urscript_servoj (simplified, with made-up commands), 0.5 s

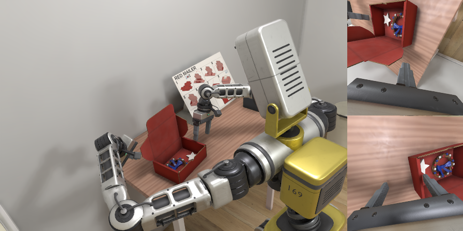R joints 83 21 -78 83 -87 87 -135, 472 -12 81, -7 26 -96, -28 92 27, 90. L joints 75 78 -65 97 -68 72 -151, 472 332 153, 33 -52 -79, -11 81 -57, 0. Torso joints 369. Base. Camera -343 607 843, 73 -43 -53, -57 -81 -12
right: servoj([1.4505, 0.3605, -1.3689, 1.4569, -1.5133, 1.5125, -2.3508])
right: rq_move(46)
left: servoj([1.3169, 1.3608, -1.1266, 1.6959, -1.1813, 1.2591, -2.6307])
left: rq_move(255)
set_torso([0.369])
set_base([0.000, 0.000, 0.0000])

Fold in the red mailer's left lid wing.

right: servoj([1.4063, 0.3573, -1.3912, 1.4376, -1.5351, 1.4800, -2.3739])
left: servoj([1.3155, 1.3512, -1.1269, 1.7119, -1.1924, 1.2507, -2.6060])
set_base([0.000, 0.000, -0.0004])
